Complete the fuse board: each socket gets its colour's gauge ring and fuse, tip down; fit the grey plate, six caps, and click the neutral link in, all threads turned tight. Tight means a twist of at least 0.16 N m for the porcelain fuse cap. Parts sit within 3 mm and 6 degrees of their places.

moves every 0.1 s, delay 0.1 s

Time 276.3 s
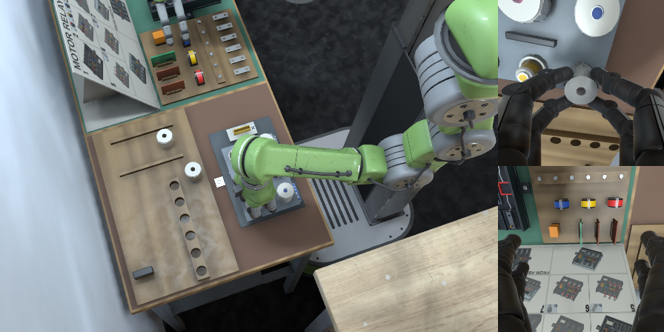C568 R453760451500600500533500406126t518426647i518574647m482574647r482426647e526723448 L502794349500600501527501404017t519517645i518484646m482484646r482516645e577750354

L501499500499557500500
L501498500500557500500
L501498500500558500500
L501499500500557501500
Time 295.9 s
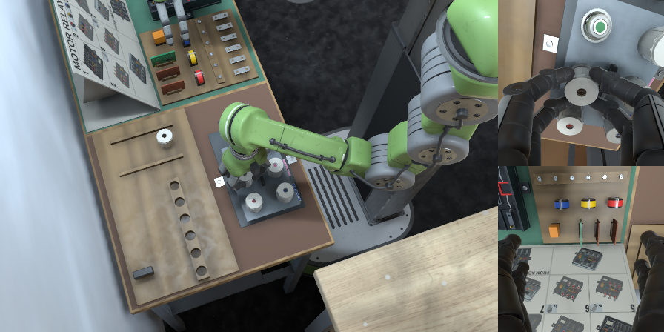C568 R453760451500600500533500406126t518426647i518574647m482574647r482426647e526723448 L497794364500600500586500551014t519516645i518485645m482485646r482517645e570753355

L501500500500542500500
L501500500500552500500
L501500500500557500500
L501500500500558500500
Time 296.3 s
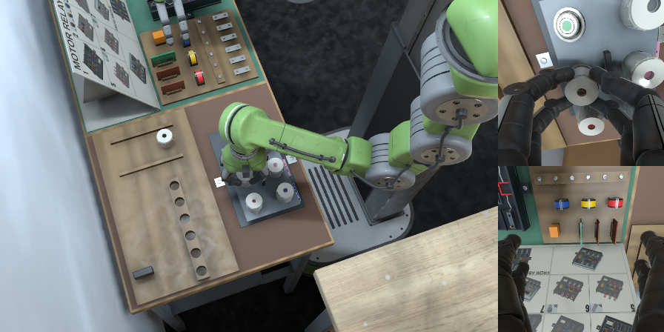C568 R453760451500600500533500406126t518426647i518574647m482574647r482426647e526723448 L497794364500600500599500488015t519516645i518485645m482485646r482517645e570752355

L501500500500557500500
L501500500500557500500
L501500500500557500500
L501500500500557500500
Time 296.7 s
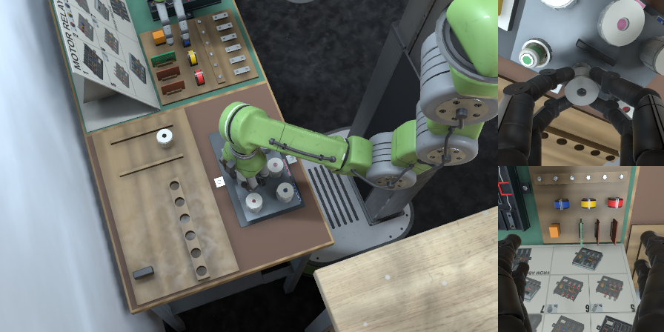C568 R453760451500600500533500406126t518426647i518574647m482574647r482426647e526723448 L497794365500600500556500417015t519516645i518485645m482485646r482517645e571751355

L501501499500557500500
L501501499500557500500
L501500500500557500500
L500500500500558500500
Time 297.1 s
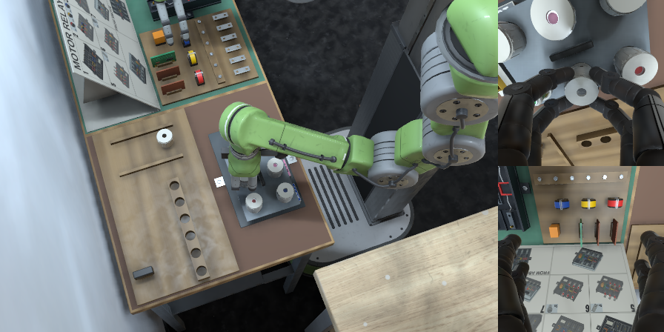C568 R453760451500600500533500406126t518426647i518574647m482574647r482426647e526723448 L497794365500600500476500403015t519516645i518485645m482485646r482517645e571749355

L500500499500557500500
L500500500500557500500
L500501500500557501500
L500500500500557501500
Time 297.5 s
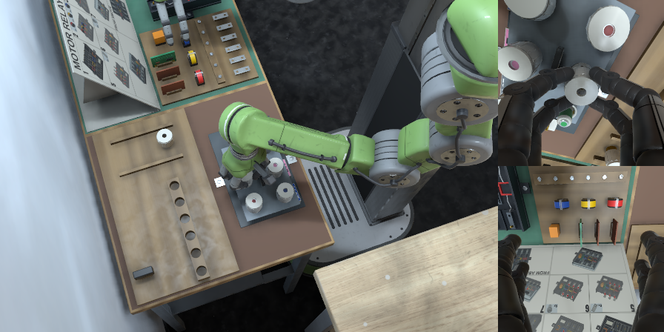C568 R453760451500600500533500406126t518426647i518574647m482574647r482426647e526723448 L497794364501600500411500454015t519516645i518485645m482485646r482516645e572747354

L500500500500557500500
L500500500500557500500
L500500500500557500500
L500500500500558500500
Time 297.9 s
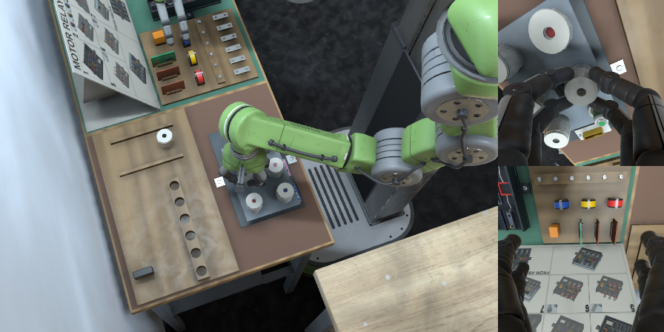C568 R453760451500600500533500406126t518426647i518574647m482574647r482426647e526723448 L497794364500600500407500536014t519515645i518485645m482485646r482516645e572745354

L500500500500558500500
L500500500501557501500
L500500501501557500500
L501501501500555500500t499491497i501512496m501513495r501489497
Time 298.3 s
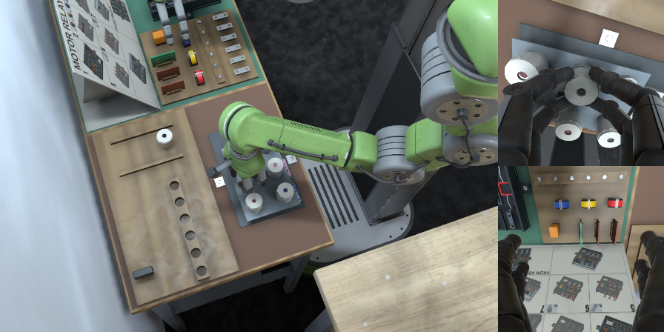C568 R453760451500600500533500406126t518426647i518574647m482574647r482426647e526723448 L497794364500600500465500594014t519515645i518485645m482485646r482516645e572743354

L501501501500548500500t500497499i500504499m500505499r500496499
L501500500501537500500t500501500i500499500m500499500r500501500
L501501500501521500500t500501500i500499500m500499500
Lt500502500i500499500m500498500r500502500
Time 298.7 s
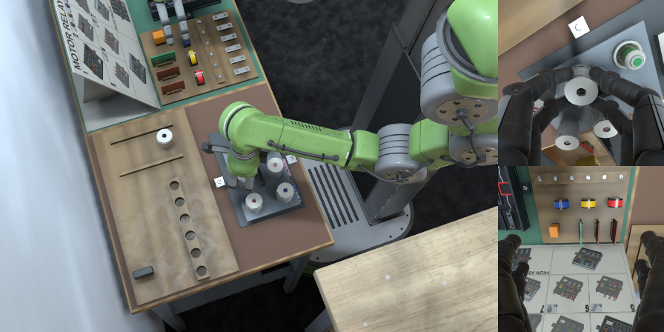C568 R453760451500600500533500406126t518426647i518574647m482574647r482426647e526723448 L497794364500600500528500596017t520517646i518483646m482483646r482518645e573741354

Lt500502500i500498500m500498500r500502500
L501500500t500504500i500497500m500496500r500504500
Li500497500
Lt500502500r500502500
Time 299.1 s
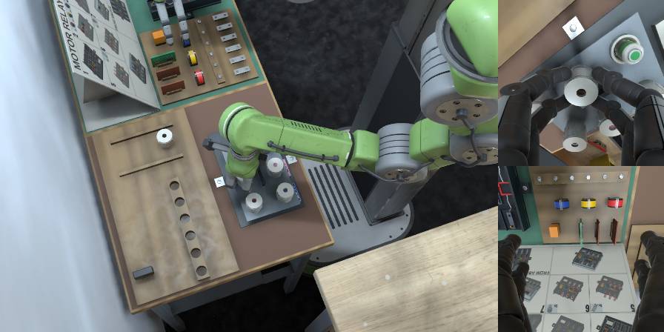C568 R453760451500600500533500406126t518426647i518574647m482574647r482426647e526723448 L497795364500600500530500595023t520520646i518481646m482480646r482521645e573741354

L501499500500491500500t499501500i500497500m500497500
L501499500500477500500t499502500r500501500
L501499500500463500500r500501501
L501499500500451500500t500502500i500498500
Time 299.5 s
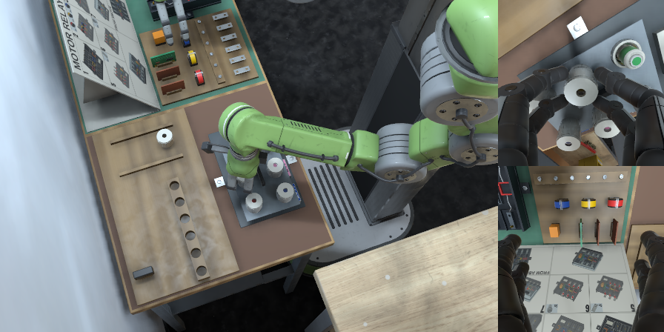C568 R453760451500600500533500406126t518426647i518574647m482574647r482426647e526723448 L497795364500600500500500600029t519523646i518478646m482477646r482522645e573742354

L501498500499445500500t500501501i500499501r500501501
L501498500499443500500
L501498500500443501500
L502499500500443501500
